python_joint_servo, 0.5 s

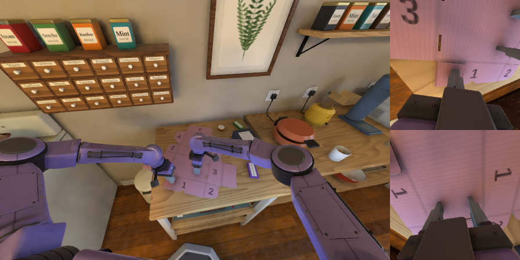R joints 90 1 66 68 -58 -81 3, 515 45 15, 0 0 -100, 100 -8 0, 59. L joints 105 54 48 116 -67 -54 61, 419 169 21, -2 -30 -95, -9 -95 30, 0. Torso joints 782. Base. Camera 129 11 663, 72 10 -69, 13 -99 0
right.servo_j([1.566, 0.020, 1.155, 1.190, -1.013, -1.405, 0.053])
right.gripper.move(0.059)
left.servo_j([1.837, 0.943, 0.846, 2.029, -1.168, -0.942, 1.058])
left.gripper.move(0.000)
torso.move(0.782)
base.move(0.000, 0.000, 0.000)

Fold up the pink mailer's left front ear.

right.servo_j([1.557, 0.012, 1.151, 1.179, -1.013, -1.404, 0.053])
right.gripper.move(0.060)
left.servo_j([1.835, 0.800, 0.888, 1.768, -1.005, -1.079, 0.974])
torso.move(0.780)
